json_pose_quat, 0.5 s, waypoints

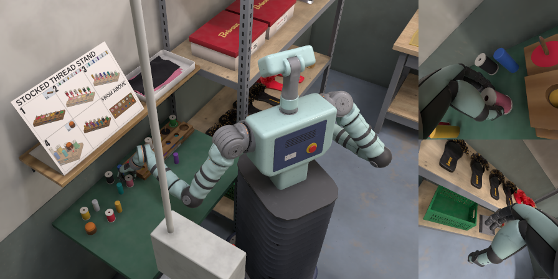R 223 -299 9, 0 0 -100, 100 1 0, 55, tips 13 5 105, 18 73 105, 3 73 106. L 370 581 42, 0 -1 -100, -43 -91 1, 28, tips 13 -17 105, 18 -57 105, 3 -58 105. Base. Camera -938 770 1544, 64 -30 -71, -44 -90 -2
{"right": {"position": [0.223, -0.299, 0.009], "rotation": [0.000, 0.705, 0.709, 0.000], "gripper": 0.055, "thumb": [0.013, 0.005, 0.105], "index": [0.018, 0.073, 0.105], "middle": [0.003, 0.073, 0.106]}, "left": {"position": [0.370, 0.581, 0.042], "rotation": [0.004, 0.976, -0.218, 0.002], "gripper": 0.028, "thumb": [0.013, -0.017, 0.105], "index": [0.018, -0.057, 0.105], "middle": [0.003, -0.058, 0.105]}, "base": [0.000, 0.000, 0.000]}

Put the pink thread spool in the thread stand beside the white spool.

{"right": {"position": [0.223, -0.300, 0.009], "rotation": [0.000, 0.705, 0.709, 0.001], "gripper": 0.056, "index": [0.018, 0.074, 0.105], "middle": [0.003, 0.074, 0.106]}, "left": {"position": [0.370, 0.581, 0.050], "gripper": 0.013, "thumb": [0.014, -0.027, 0.102], "index": [0.018, -0.051, 0.104], "middle": [0.003, -0.055, 0.104]}}
